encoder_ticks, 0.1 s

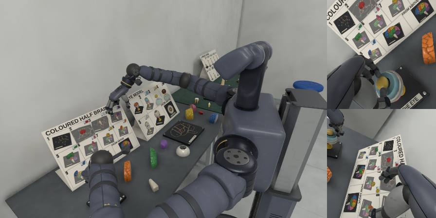R joints 93 33 -72 79 91 -72 -4, 631 -101 262, 0 0 -100, 65 76 0, 69, tips 15 5 124, 24 88 125, 6 89 125, -10 40 66, -21 40 59. L joints 89 61 -94 111 -110 53 -149, 547 219 112, 0 0 -100, -90 44 1, 14, tips 17 -26 107, 17 -66 108, 6 -45 63, -10 -42 56, -22 -41 51. Torso joints 616. Base. Camera 105 637 730, 32 -83 -47, -94 -34 -4
3103,2421,1224,2944,3081,1227,2007,69,15,5,124,24,88,125,6,89,125,-10,40,66,-21,40,59,3061,2740,979,3313,792,2651,355,14,17,-26,107,17,-66,108,6,-45,63,-10,-42,56,-22,-41,51,616,0,0,2048

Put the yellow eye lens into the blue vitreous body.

3103,2421,1224,2945,3081,1227,2007,69,15,4,124,24,88,125,6,90,125,-10,40,65,-21,40,59,3050,2739,976,3313,779,2641,360,0,17,-29,106,18,-62,107,6,-45,62,-10,-43,56,-21,-41,52,616,0,0,2048
